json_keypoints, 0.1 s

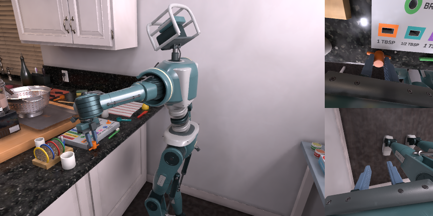R 3 -334 478, -8 26 -96, -21 94 28, 40. L 339 338 955, -21 2 -98, -13 -99 1, 25. Base. Camera -352 1055 1529, 36 -86 -37, -92 -40 2
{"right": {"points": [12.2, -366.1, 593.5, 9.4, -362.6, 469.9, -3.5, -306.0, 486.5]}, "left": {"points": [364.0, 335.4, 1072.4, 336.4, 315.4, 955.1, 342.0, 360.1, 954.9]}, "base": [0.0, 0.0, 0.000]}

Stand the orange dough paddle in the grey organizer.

{"right": {"points": [12.1, -366.2, 593.5, 9.3, -362.7, 469.9, -3.6, -306.1, 486.5]}, "left": {"points": [365.6, 331.4, 1105.5, 338.6, 315.2, 988.2, 343.1, 352.1, 988.0]}, "base": [-0.2, 0.0, 0.000]}
